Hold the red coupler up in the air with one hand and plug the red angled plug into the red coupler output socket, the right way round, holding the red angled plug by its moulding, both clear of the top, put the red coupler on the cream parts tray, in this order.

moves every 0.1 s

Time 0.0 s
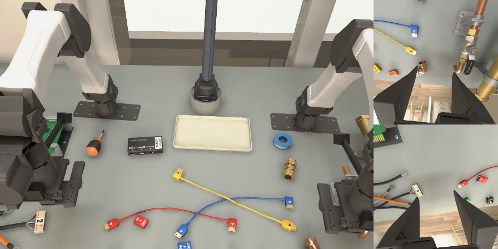C548 R434659350501600502600499491075 L581661337499600501600501492075

R500500500500500500497
R507504498500505499500 L499499496496496499500
R519510495500513497495 L498498489491491498496
R535516490501521495500 L496496484485485498500
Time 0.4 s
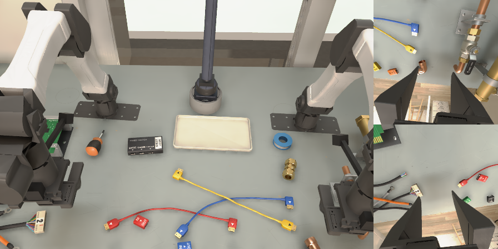C548 R435660349502600502599498486067 L580662336500600499600500494071

R552522486501527494494 L494492482480480498497
R567526481502530492500 L492486482477477499500
R577529477502532491495 L490480482474476500500
R582529477504533491500 L489479482474476501500
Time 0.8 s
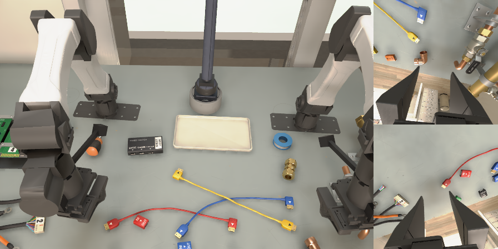C548 R452665345507600501594494465056 L578659334502598482599500513068

R585528480506534492494 L489480483474476503495
R586523484509535493500 L489481484474476505500
R588515486510535494495 L489481486474476506500
R586513483509533494500 L489480487474476508500
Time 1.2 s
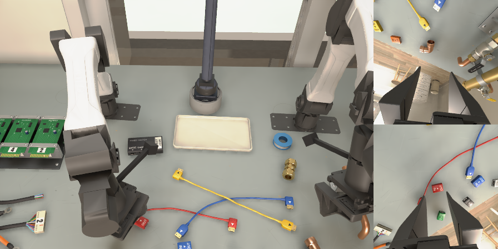C548 R473671343512599506583493445045 L576656332504594466595506529063

R582518478506529494497 L488478486474476509495
R571523480505522494500 L489477486474477511500
R556528484504515496500 L490477486475478512500
R537523490503508498500 L491477487476479513500
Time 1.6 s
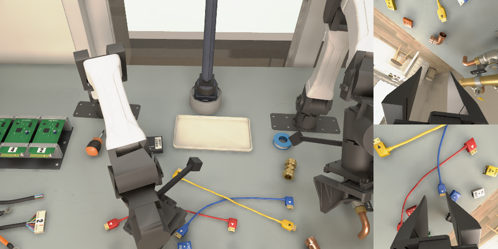C548 R496677338518598508570493429042 L573650331505584446586524545058

R519513494502502499500 L491477487476480514495
R508504496500500499500 L491478488476480515500
L491478489476481516500
L491480492478483516500
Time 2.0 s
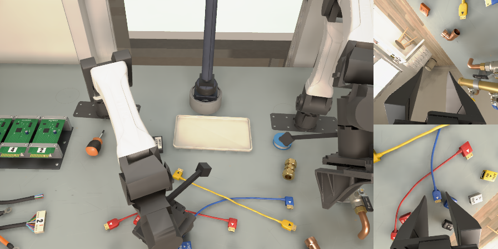C548 R498679337518598508570493429042 L571646330506573432574543552053

L492484496481486514500
L494491500487490510500
L497499504495496505497
L499503504499499501500
